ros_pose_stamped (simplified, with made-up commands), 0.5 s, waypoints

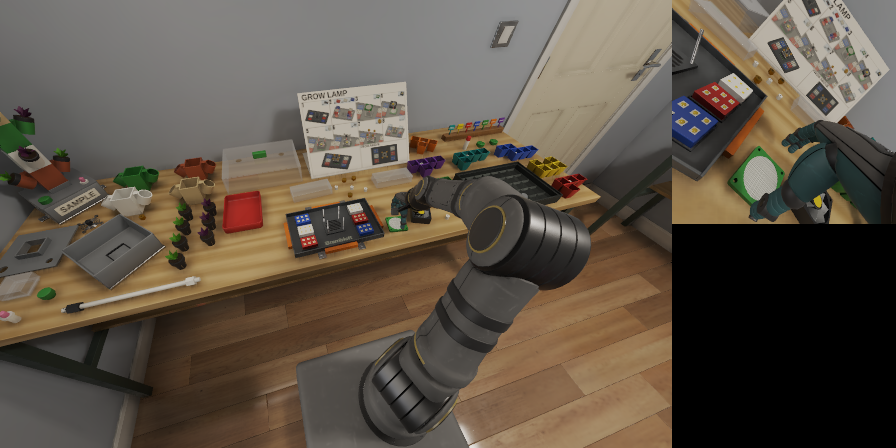R 490 -197 41, 1 0 -100, 99 -14 1, 74, tips 12 -4 104, 18 83 106, 4 83 105. Base. Camera 16 137 604, 65 -18 -74, -26 -96 0
pose: {position: {x: 0.4903, y: -0.1972, z: 0.0406}, orientation: {x: 0.755, y: 0.655, z: 0.004, w: 0.005}}
gripper: {position: 0.0744}
thumb: {thumb_x: 0.0123, thumb_y: -0.0041, thumb_z: 0.1043}
index: {index_x: 0.0179, index_y: 0.0829, index_z: 0.1057}
middle: {middle_x: 0.0036, middle_y: 0.0829, middle_z: 0.1054}
base: {forward: 0.0000, left: 0.0000, turn_left: 0.000}

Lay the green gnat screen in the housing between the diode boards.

pose: {position: {x: 0.4896, y: -0.1973, z: 0.0085}, orientation: {x: 0.757, y: 0.654, z: 0.005, w: 0.008}}
gripper: {position: 0.0745}
thumb: {thumb_x: 0.0125, thumb_y: -0.0045, thumb_z: 0.1042}
index: {index_x: 0.0186, index_y: 0.0833, index_z: 0.1055}
middle: {middle_x: 0.0036, middle_y: 0.0827, middle_z: 0.1054}
base: {forward: 0.0001, left: 0.0000, turn_left: 0.000}
